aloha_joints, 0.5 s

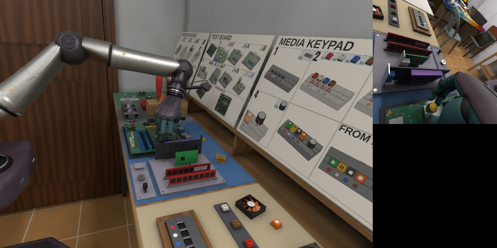R joints -21 52 -36 54 -3 101 122, 599 -42 48, 0 0 -100, -65 -76 0, 20, tips 15 29 124, 24 66 126, 6 63 124, -10 41 58, -22 40 53. Torso joints 506. Base. Camera 404 -673 372, 34 86 -38, 94 -34 6
[-0.369, 0.903, -0.625, 0.950, -0.058, 1.767, 2.127, 0.21, 0.015, 0.029, 0.124, 0.024, 0.066, 0.126, 0.006, 0.063, 0.124, -0.010, 0.041, 0.058, -0.022, 0.040, 0.053, 0.506, 0.000, 0.000, 0.000]

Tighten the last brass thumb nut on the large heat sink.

[-0.465, 0.494, -0.494, 1.571, -0.457, 0.864, 1.349, 0.23, 0.015, 0.028, 0.125, 0.024, 0.065, 0.126, 0.006, 0.066, 0.125, -0.010, 0.041, 0.066, -0.021, 0.039, 0.059, 0.507, 0.000, 0.000, 0.000]
